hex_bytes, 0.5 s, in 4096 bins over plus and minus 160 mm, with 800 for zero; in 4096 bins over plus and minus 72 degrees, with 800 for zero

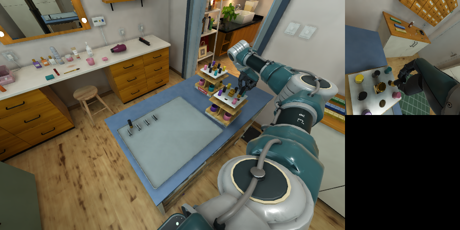R 401 445 588, 0 100 -1, 99 0 -12, 10, tips 15 35 124, 24 57 124, 6 63 125, -10 43 56, -22 42 51. Base. Head -39 48. Camera 712, 1 76 65, 100 -1 0

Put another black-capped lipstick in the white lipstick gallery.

7F881987F7FF7FF806FFF8007D28037FF81680280680E802800800800800800800800800800800800
